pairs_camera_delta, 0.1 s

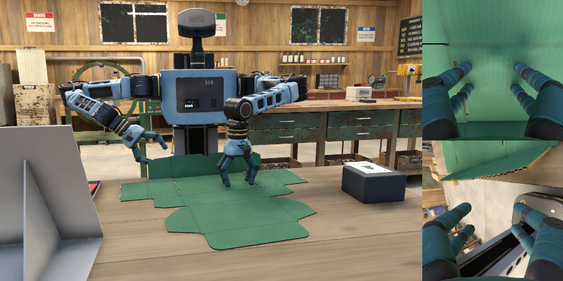R -190 47 1133, 77 61 19, -62 78 2, 57, tips 19 -37 132, 19 37 131, -19 36 131, -19 -36 131. L 83 122 1001, 1 98 19, -97 6 -23, 57, tips 19 36 131, 19 -36 131, -19 -37 131, -19 36 131. Base. Camera 334, -1 -98 -20

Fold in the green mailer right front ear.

R: position x=+14 y=+17 z=+3 rotation rx=-8.0 ry=-4.3 rz=-4.5 grip=-1 thumb thumb_x=+0 thumb_y=+0 thumb_z=-1 index index_x=+0 index_y=+0 index_z=+0 middle middle_x=+0 middle_y=+0 middle_z=+0 ring ring_x=+0 ring_y=+0 ring_z=+0 | L: position x=+0 y=+8 z=+2 rotation rx=+0.0 ry=+0.0 rz=+0.2 grip=+2 thumb thumb_x=+0 thumb_y=+0 thumb_z=+0 index index_x=+0 index_y=-2 index_z=+0 middle middle_x=+0 middle_y=+4 middle_z=+1 ring ring_x=+0 ring_y=+2 ring_z=+0 | base forward=+0 left=+0 turn_left=+0.0
